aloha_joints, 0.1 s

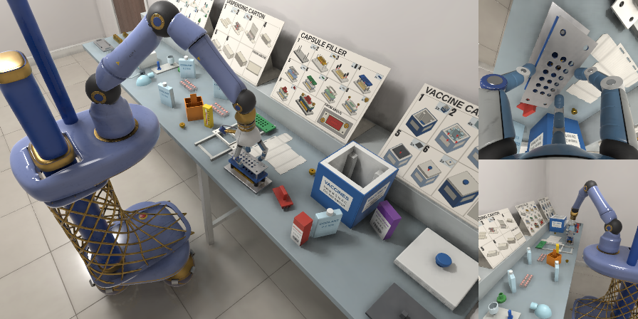R joints 37 40 -19 98 27 41 -76, 397 -378 98, 12 0 -99, 99 9 12, 63, tips 0 -47 147, 30 19 147, -30 20 147. Torso joints 562. Base. Camera -156 -1031 906, 44 57 -69, 79 -61 0
[0.650, 0.705, -0.324, 1.718, 0.469, 0.718, -1.331, 0.44, 0.000, -0.047, 0.147, 0.030, 0.019, 0.147, -0.030, 0.020, 0.147, 0.562, 0.000, 0.000, 0.000]

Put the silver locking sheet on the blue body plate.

[0.649, 0.706, -0.325, 1.717, 0.469, 0.718, -1.329, 0.34, 0.000, -0.034, 0.145, 0.026, 0.011, 0.145, -0.026, 0.011, 0.145, 0.562, 0.000, 0.000, 0.000]
